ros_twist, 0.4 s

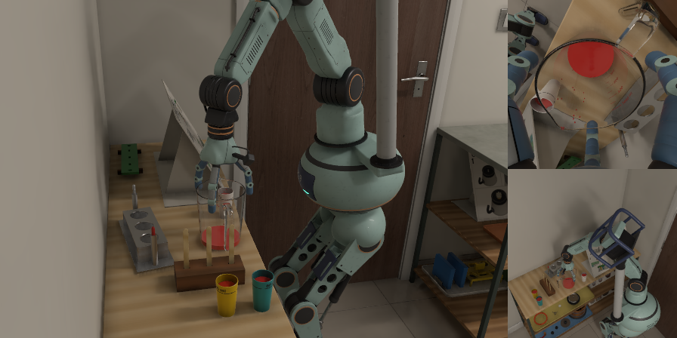R 384 298 135, 0 1 -100, 99 11 1, 133, tips 0 -75 146, 64 37 147, -65 37 147. Base. Camera 576 1390 697, -22 -89 -41, -97 23 3

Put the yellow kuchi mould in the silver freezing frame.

twist: {linear: {x: 0.000, y: 0.000, z: 0.063}, angular: {x: 0.00, y: 0.00, z: 0.00}}
gripper: {position: 0.133}
thumb: {thumb_x: 0.000, thumb_y: 0.000, thumb_z: 0.000}
index: {index_x: 0.000, index_y: 0.000, index_z: 0.000}
middle: {middle_x: 0.000, middle_y: 0.000, middle_z: 0.000}
cmd_vel: {linear: {x: 0.000, y: 0.000}, angular: {z: 0.000}}
